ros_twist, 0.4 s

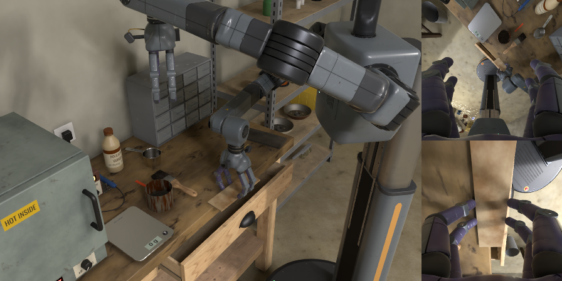R 390 -127 898, 1 -1 -100, -71 71 -1, 61, tips 22 -41 176, 22 40 176, -22 39 176, -22 -43 176. L 617 -3 1408, 0 0 -100, 0 -100 0, 151, tips 22 88 176, 22 -88 176, -22 -88 176, -22 88 176. Camera 583 1065 1889, -7 -84 -54, -99 10 -2

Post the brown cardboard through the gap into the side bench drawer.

right_twist: {linear: {x: 0.000, y: -0.001, z: 0.003}, angular: {x: 0.00, y: 0.00, z: 0.00}}
right_gripper: {position: 0.043}
right_thumb: {thumb_x: 0.000, thumb_y: 0.006, thumb_z: 0.001}
right_index: {index_x: 0.000, index_y: -0.005, index_z: 0.001}
right_middle: {middle_x: 0.000, middle_y: -0.004, middle_z: 0.000}
right_ring: {ring_x: 0.000, ring_y: 0.008, ring_z: 0.000}
left_twist: {linear: {x: 0.000, y: 0.000, z: 0.000}, angular: {x: 0.00, y: 0.00, z: 0.00}}
left_gripper: {position: 0.151}
left_thumb: {thumb_x: 0.000, thumb_y: 0.000, thumb_z: 0.000}
left_index: {index_x: 0.000, index_y: 0.000, index_z: 0.000}
left_middle: {middle_x: 0.000, middle_y: 0.000, middle_z: 0.000}
left_ring: {ring_x: 0.000, ring_y: 0.000, ring_z: 0.000}
